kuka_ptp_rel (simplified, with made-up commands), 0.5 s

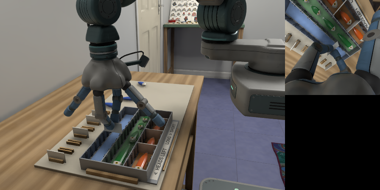R joints 5 -60 35 94 -2 51 -32, 461 337 87, -2 1 -100, 2 100 1, 0, tips 0 -9 157, 121 0 141, 0 10 157, -121 0 141. Torso joints 572. Base. Camera 235 796 370, 28 -88 -39, -96 -29 -4

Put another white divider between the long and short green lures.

PTP_REL {A1 2.48, A2 -5.61, A3 -2.57, A4 6.59, A5 -0.01, A6 -3.96, A7 3.11}
